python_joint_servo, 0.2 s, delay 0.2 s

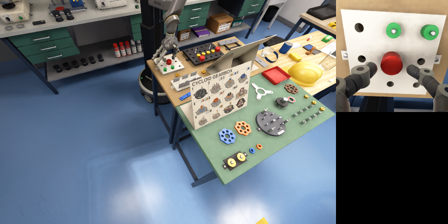R joints 15 50 -37 126 62 34 -1, 326 -313 889, 0 0 -100, -46 -89 0, 51, tips 0 -38 176, 30 125 157, 0 36 178, -30 125 157. Torso joints 892. Base. Camera 853 -1098 1588, -29 45 -84, 81 59 4
arm.servo_j([0.268, 0.872, -0.649, 2.198, 1.082, 0.591, -0.014])
arm.gripper.move(0.051)
arm.move_thumb(0.000, -0.038, 0.176)
arm.move_index(0.030, 0.125, 0.157)
arm.move_middle(0.000, 0.036, 0.178)
arm.move_ring(-0.030, 0.125, 0.157)
torso.move(0.892)
base.move(0.000, 0.000, 0.000)

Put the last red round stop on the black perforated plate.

arm.servo_j([0.287, 0.915, -0.622, 2.189, 1.172, 0.572, -0.080])
arm.move_thumb(0.000, -0.039, 0.176)
